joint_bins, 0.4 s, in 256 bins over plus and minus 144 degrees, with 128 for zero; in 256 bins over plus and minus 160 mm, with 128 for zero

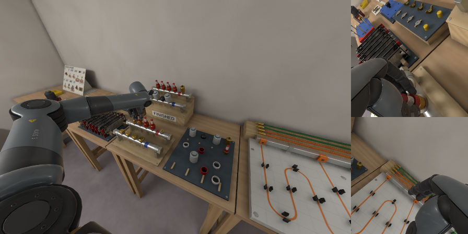R joints 74 138 -42 134 121 -68 27, 401 -365 403, -1 0 -100, 100 0 -1, 96, tips 17 -13 122, 29 106 123, 6 107 125, -18 107 121. L joints 68 81 -76 89 71 -84 105, 609 479 133, -5 -19 -98, -20 -96 20, 16, tips 17 -29 123, 25 -63 125, 6 -61 124, -13 -40 61. Torso joints 668. Base. Head 22 36. Camera 131 33 579, 75 30 -58, 37 -93 0

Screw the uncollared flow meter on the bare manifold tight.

128 128 128 128 128 128 128 255 128 128 128 128 128 128 128 128 128 128 128 128 126 134 129 131 135 148 83 5 128 127 127 128 129 128 128 129 128 128 127 127 127 128 128 128 128 128
